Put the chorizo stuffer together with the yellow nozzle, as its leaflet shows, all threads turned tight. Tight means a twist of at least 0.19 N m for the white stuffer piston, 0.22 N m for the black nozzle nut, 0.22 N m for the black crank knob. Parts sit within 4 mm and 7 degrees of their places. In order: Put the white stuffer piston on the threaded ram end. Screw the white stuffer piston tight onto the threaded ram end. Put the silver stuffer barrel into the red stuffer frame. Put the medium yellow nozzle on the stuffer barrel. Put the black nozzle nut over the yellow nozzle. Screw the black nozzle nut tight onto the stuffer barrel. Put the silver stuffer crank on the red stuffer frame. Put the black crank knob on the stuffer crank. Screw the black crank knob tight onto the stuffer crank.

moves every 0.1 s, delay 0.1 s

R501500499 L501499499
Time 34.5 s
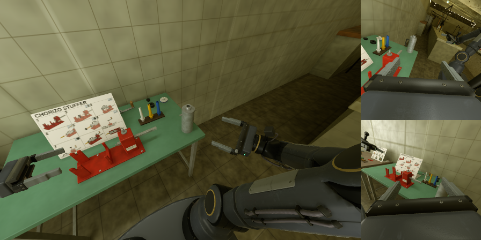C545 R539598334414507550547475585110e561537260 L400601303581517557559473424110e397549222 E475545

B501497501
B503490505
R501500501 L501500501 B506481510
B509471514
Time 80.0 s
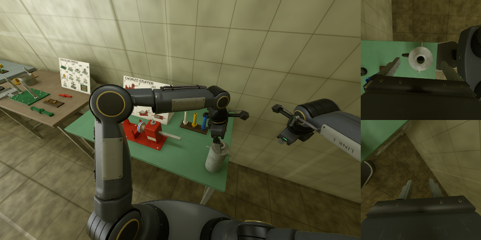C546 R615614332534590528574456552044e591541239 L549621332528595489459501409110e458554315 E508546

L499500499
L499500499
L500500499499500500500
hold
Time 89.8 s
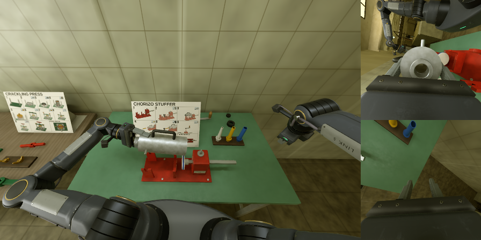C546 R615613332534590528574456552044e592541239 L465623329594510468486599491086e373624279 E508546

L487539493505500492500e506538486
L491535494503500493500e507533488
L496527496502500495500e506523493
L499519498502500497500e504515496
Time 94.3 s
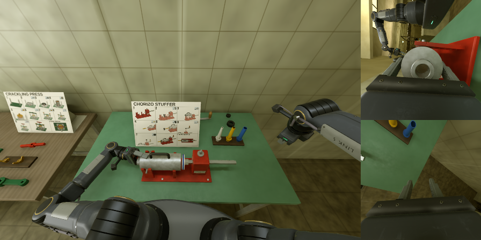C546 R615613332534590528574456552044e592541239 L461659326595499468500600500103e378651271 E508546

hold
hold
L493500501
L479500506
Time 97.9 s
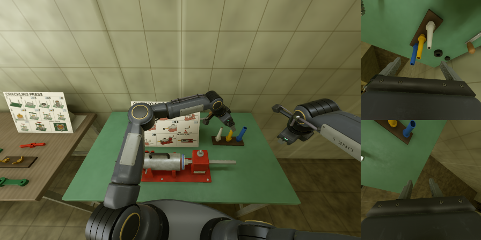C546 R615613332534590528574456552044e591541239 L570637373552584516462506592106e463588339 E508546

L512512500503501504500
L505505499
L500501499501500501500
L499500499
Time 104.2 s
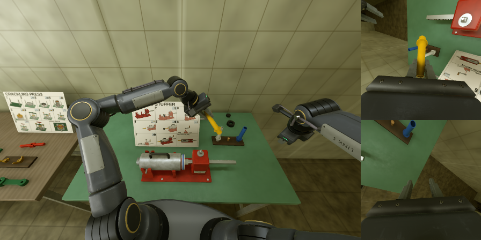C546 R615613332534590528574456552044e591541239 L534608357567574504426567497019e426573326 E508546

L444502485481485495500
L443504485481486496500
L444506485482487496500e458507463
L444507485482487496500e460510462
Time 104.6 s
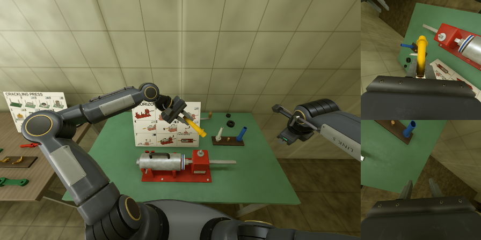C546 R615613332534590528574456552044e591541239 L510609351572570500435566463019e404573311 E508546

L443508486482487497500e463512460
Re503502500 L445510486483488497500e469512461
L445512487483489497500e472513460
L445513487483489497500e476513461
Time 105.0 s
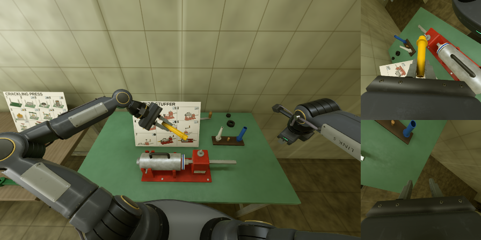C546 R615613332534590528574456552044e591541239 L486613345575566497448556435019e388577294 E508546

L445514487483489498500e480512462
L446515487483490498500e484512465
L447517487483490498500e487511468
L446519488483490498500e490510470
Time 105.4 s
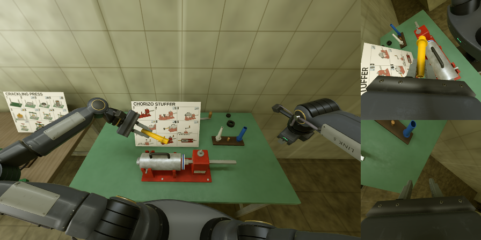C546 R615613332534590528574456552044e592541239 L463619340578562493462538416019e380582278 E508546

L447520488484491498500e492509474
L447522487484491498500e494510478
L450523487484491499500e495510483
L449527487483491499500e495511487
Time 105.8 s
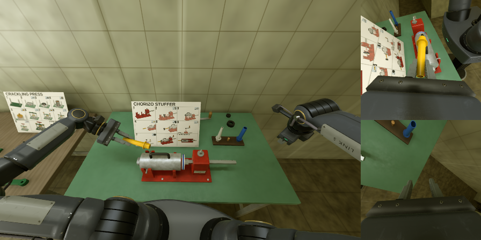C546 R615613332534590528574456552044e592541239 L440628335582557490476517404019e376586266 E508546

L451530488482491499500e495512492
L455534488482491499500e495515497
L460538488482491500500e495518500
L473539489483492500500e495519503
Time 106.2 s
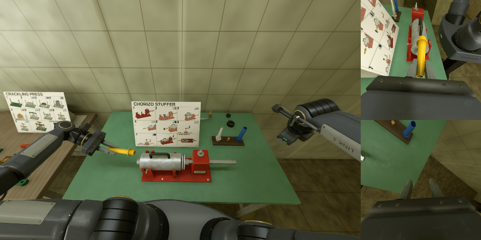C546 R615613332534590528573456552044e592541239 L420642330584552486489491401019e374592262 E508546

L487540491485493500500e495520505
L501534494489495500500
L509525496493497500500
L510514498496499501500
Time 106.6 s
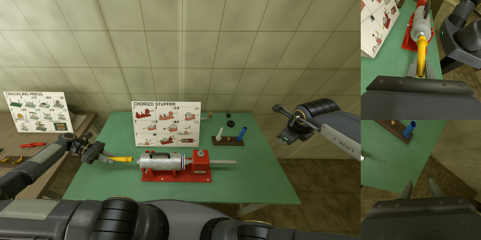C546 R615613332534590528573456552044e592541239 L416657327586548484498471404019e372600263 E508546

L506507498
L502502499
L501500499
hold
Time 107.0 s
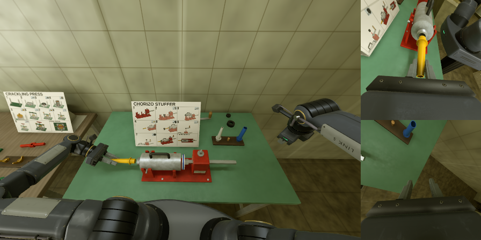C546 R615613332534590528573456552044e592541239 L418660327586549483499469405019e372601264 E508546

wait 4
L502499499
hold
hold
hold
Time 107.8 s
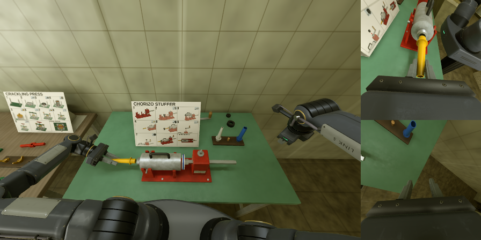C546 R615613332534590528573456552044e592541239 L419660327586549483499469405019e372601265 E508546

L506501499501500499500
L511502500502500499500
L510501500
L507499499
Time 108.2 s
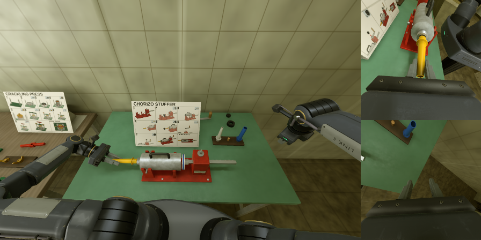C546 R615613332534590528573456552044e592541239 L421661327586548484499471404019e372601264 E508546

L506499499
L505499499
hold
hold
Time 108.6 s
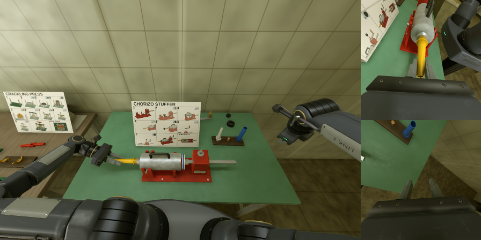C546 R615613332534590528573456552044e592541239 L424661327586548484499471404019e372601265 E508546

hold
L505499499e499504498
L509499499
L510500499
L508499499
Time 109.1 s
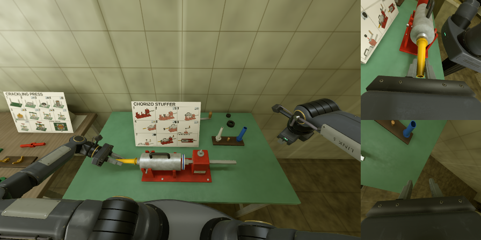C546 R615613332534590528573456552044e592541239 L425661327586548484499471404019e372602264 E508546

L506499499
L504499499
hold
L503499499
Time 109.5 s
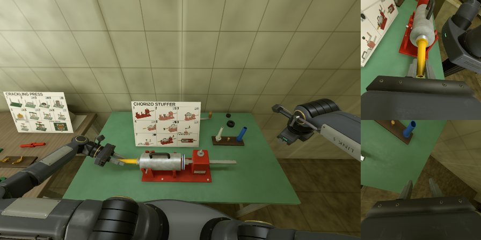C546 R615613332534590528573456552044e592541239 L428661327586548484499471404019e372601264 E508546

L503499500
L504499500
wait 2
L504499499500499500540
L504499499500499500540
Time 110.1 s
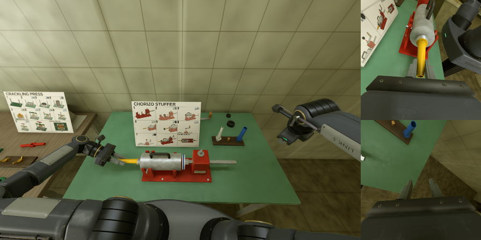C546 R615613332534590528573456552044e592541240 L428661327586549484499471404019e372601265 E508546

L504500499500500499540
L504500500501500499540
L501499499501500500528
L500499499
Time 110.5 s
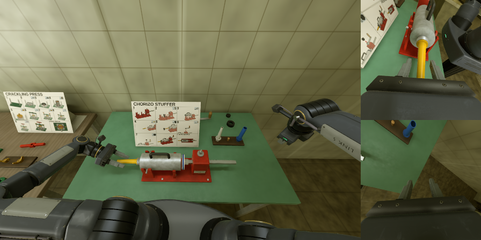C546 R615613332534590528574456552044e592541239 L429661327586548484499471404056e372602265 E508546

hold
hold
L493495500
L482489502
L471480505e501494498
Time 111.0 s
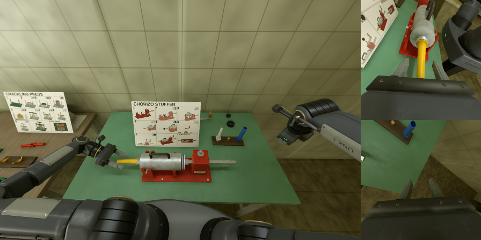C546 R615613332534590528573456552044e592541239 L428661327586548484499471404062e372601264 E508546

L466473507500499501500e502491500
L475466513500496502500e504484501
L498460523502492504500
L516458530502489505500
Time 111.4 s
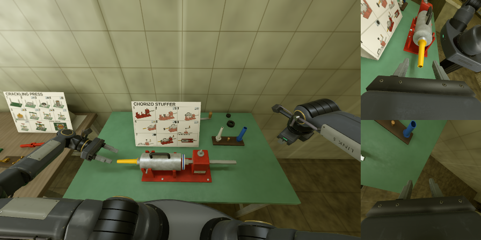C546 R615613332534590528573456552044e592541239 L415649331586550487502471404062e373596264 E508546

L523460535502487506500
L524464538503486506500e512472507
L525465540504485505500e512475508
L525466541504485505500e514475510
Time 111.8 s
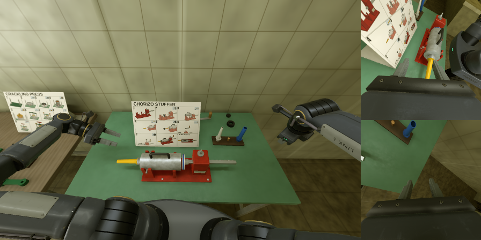C546 R615613332534590528573456552044e592541239 L423633346582557504522476405062e378582267 E508546

L526467542503485505500e516474513
L525469541503485505500e517476514
L523472539504486505500
L519477533504487504500
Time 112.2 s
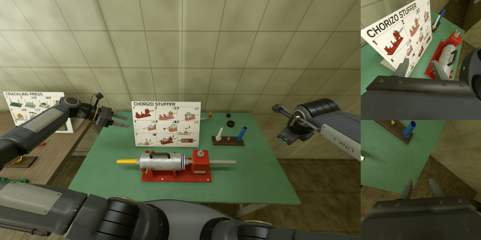C546 R615613332534590528573456552044e592541239 L434619364574563524543482412062e384571273 E508546

L516481528504487503500
L510488518503490502500
L504495507
hold
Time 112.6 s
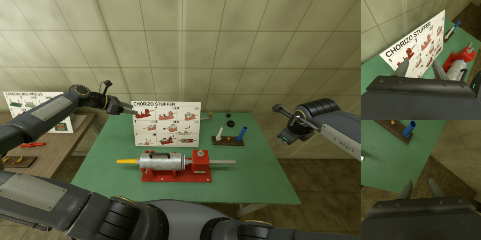C546 R615613332534590528574456551044e592541239 L441611376566565539558489419062e391564276 E508546

hold
hold
B500497497
B500488489
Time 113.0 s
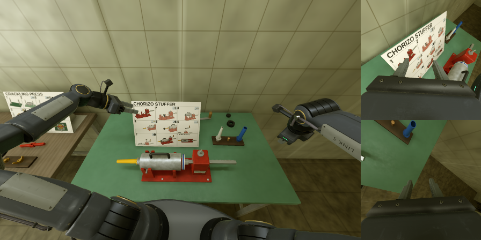C546 R615613332534590528574456552044e592541239 L441611377565564540559489420062e391563276 E508546

B500476477
B500463464
B499453454
B499445446
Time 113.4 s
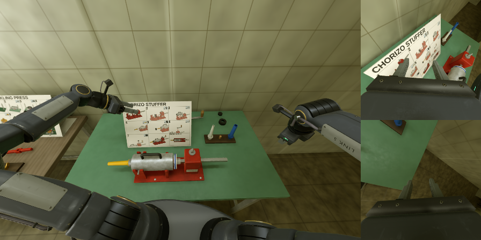C546 R616613332534590528573456552044e593541239 L442611377566564540559489420062e392563276 E508546

B498439440
B498436438
B497435437
B498440441
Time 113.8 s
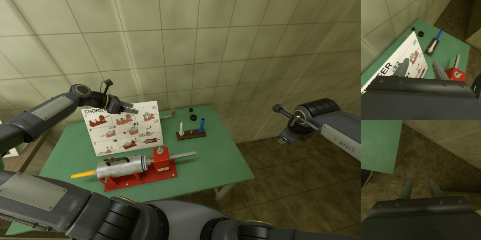C546 R615613332534590528573456552044e592541239 L441611376566564539559489420062e392563276 E508546

B498444445
B499452453
B500463464
B500475475
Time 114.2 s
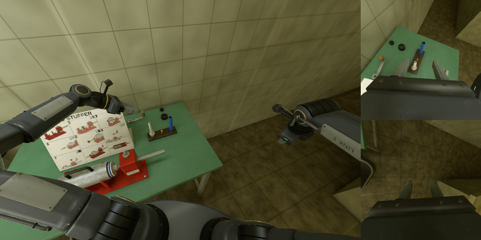C546 R615613332533590528574456552044e591541239 L440610377565565540559489420062e390563276 E508546

B500488488
hold
hold
hold
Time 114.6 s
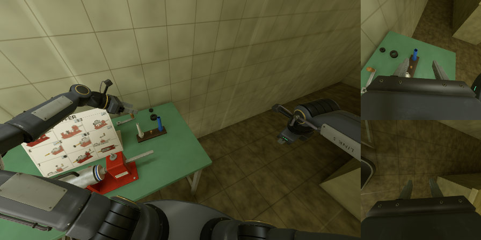C546 R614613332534590529574456552044e591541239 L440611377565565540559489420062e391563276 E508546

hold
hold
hold
hold
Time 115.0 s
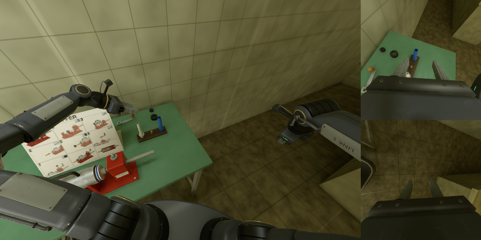C546 R615613332534590528574456552044e592541239 L441611377565564540559489420062e391563276 E508546

E513500
E538500
E568500
E585500
E581500
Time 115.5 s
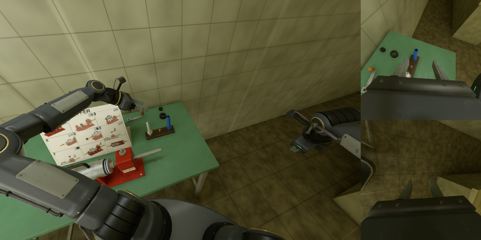C546 R627613317537590524579456542044e592541228 L460611383570564531548489413062e398563290 E516546

E556500
hold
hold
hold
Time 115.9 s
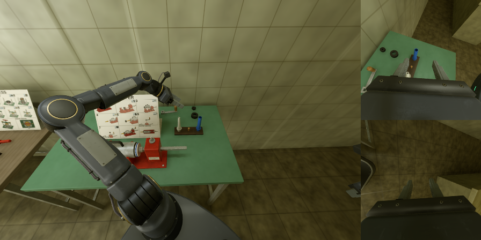C546 R646613278542590513588456518044e588541203 L504611389576564510522489403062e418563316 E532546

hold
hold
hold
L504497511501498500522
L509497525501497500500
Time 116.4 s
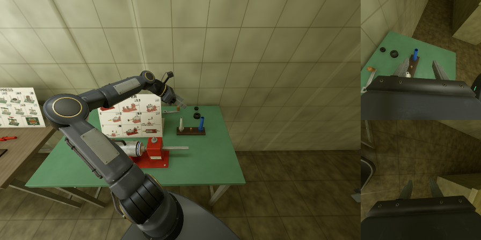C546 R647613277543590512588456517044e587541201 L506611389576564510521489403062e420563317 E533546

L515505537502496501500
L517516543502494501500e516519535
L519525545502494501500e518524537
L519530544503494501500e520526535
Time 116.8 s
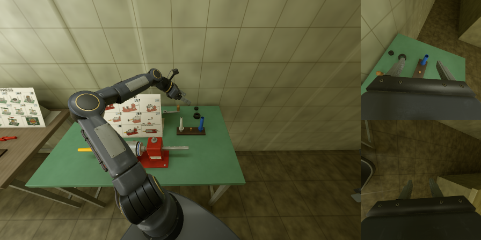C546 R646613277543590512588456517044e587541201 L513615406574565516528491404084e425568328 E533546

L519534540503493501500
L519538537503493500500
L519541532503494500500
L518544528503494501500
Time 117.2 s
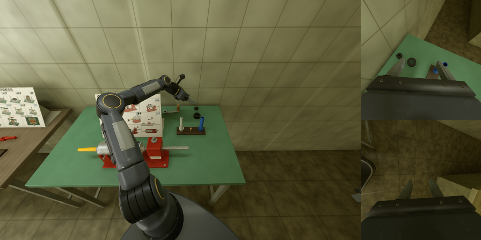C546 R646613276543590512588456517044e587541201 L521630423572565524536495407084e434579342 E533546

L517546523503493501500e517527520
L516547518503493501500
L513544512503495500500
L511538508502496500500
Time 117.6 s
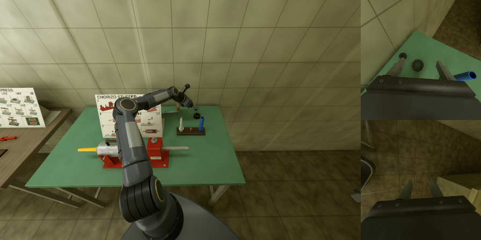C546 R646613276543590512588456517044e587541201 L529650432569565533544499410084e442591351 E533546

L507529504501497500500
L505520502501498500500
L503511501
hold
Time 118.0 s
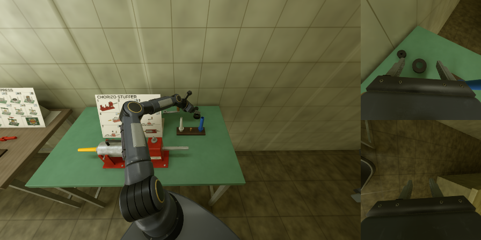C546 R646613276542590512588456517044e587541201 L532662434568564536547500412084e446598355 E533546

L500501499
hold
hold
hold
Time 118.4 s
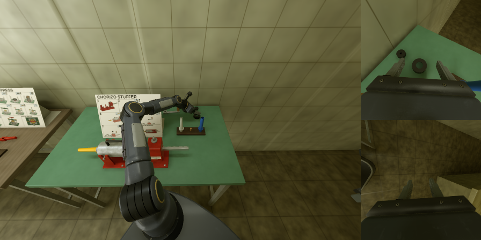C546 R646613276543590512588456517044e587541201 L532663434568564536547500412084e446599355 E533546

L502508500
L504517502
L506524503
L506526504e508523505
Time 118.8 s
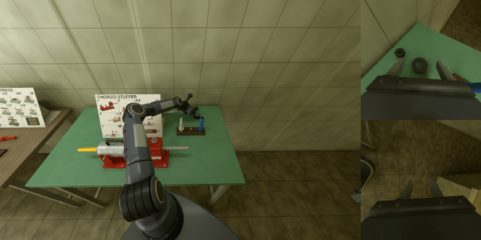C546 R646613276542590512588456517044e587541201 L533668435568564536547500412084e447602356 E533546

L506525504e508525505
L506522503
L504516502
L502511501
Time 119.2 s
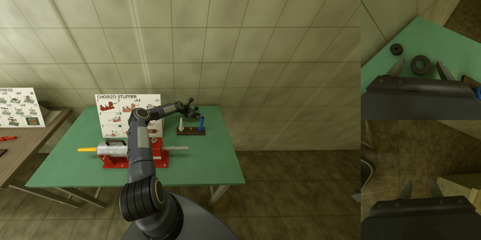C546 R646613276542590512588456517044e587541201 L536679437568564536547500412084e451611358 E533546

L501506500
hold
L500500499
L500500499
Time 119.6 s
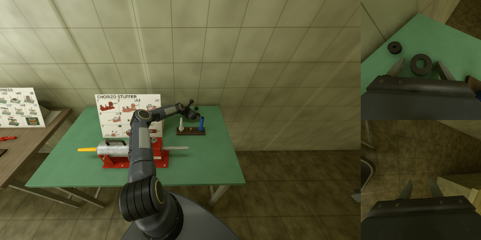C546 R646613276542590512588456517044e587541201 L536681437568564536547500412084e452614358 E533546

hold
hold
hold
L499499499500499500460
L499499500500499500460
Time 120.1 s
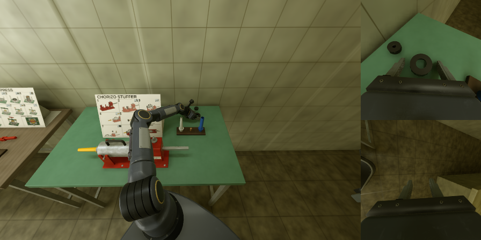C546 R646613276542590512588456517044e587541201 L537681437568564536547500412084e452614358 E533546

L500499499500500500460
hold
L500499499500500500460
L500499499500500500460
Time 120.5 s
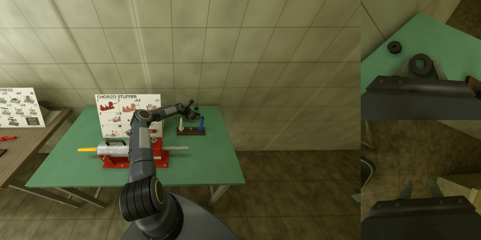C546 R646613276542590512588456517044e587541201 L537682437567564536548500412056e452614358 E533546

L500499499501500500490
L500499499501500500490
L499492499500500500490
L499479500
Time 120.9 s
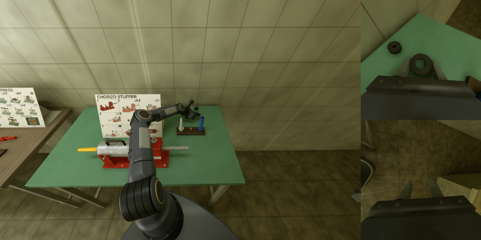C546 R646613276542590512588456517044e587541201 L537681437567564537548500412055e452614358 E533546

L500464498501503501500
L500453495504507503500
L499448490507511506500e493469493
L497447484510516508500
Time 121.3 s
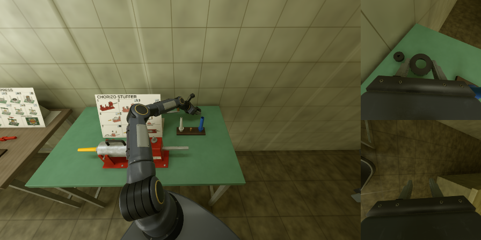C546 R646613276543590512588456517044e587541201 L536665436568565535542505409055e451604357 E533546

L496449479512520509500
L496450476514522509500
L495452473515524509500
L495451470516527509500
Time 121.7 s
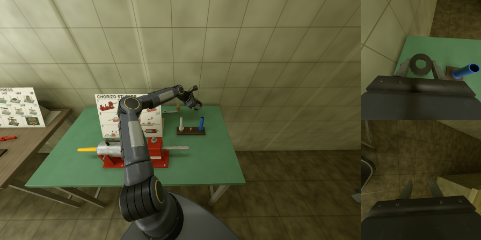C546 R646613276542590512588456517044e587541201 L535643427568568527511527404055e446590352 E533546

L495454468516528509500e488482488
L494456466516530508500
L493457464517532507500
L493458462519533507500
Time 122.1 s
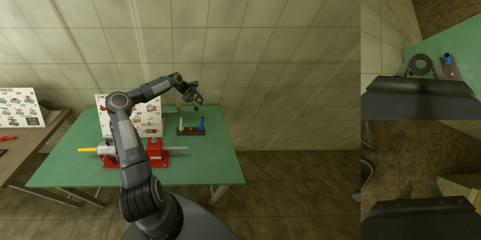C546 R646613276542590512588456517044e587541201 L532624414568572515467548419055e441581346 E533546

L493460461519535506500
L493462460520537505500e492493492
L493467462519536503500e492498495
L494474467517533502500
